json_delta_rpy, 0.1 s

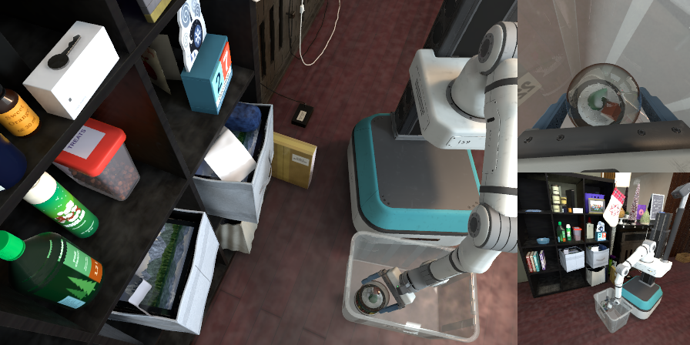R 469 -188 131, 20 -67 -72, -81 -52 26, 99. Camera 736 -510 1438, -49 -7 -87, -6 100 -5

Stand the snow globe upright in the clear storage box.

{"arm": {"position": {"x": 0.5, "y": -0.7, "z": -2.5}, "grip": 0.75}}
